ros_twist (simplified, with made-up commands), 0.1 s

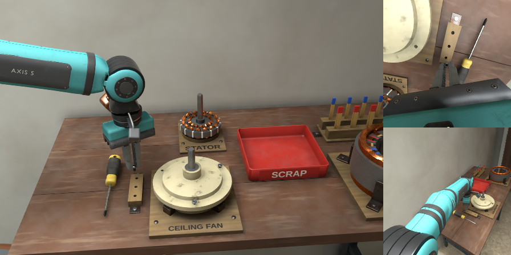R 466 284 60, 0 -1 -100, -66 -75 1, 9. Camera 841 -394 639, -26 80 -53, 95 30 -3

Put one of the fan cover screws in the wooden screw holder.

twist: {linear: {x: 0.001, y: -0.002, z: -0.012}, angular: {x: 0.00, y: 0.00, z: 0.00}}
gripper: {position: 0.000}
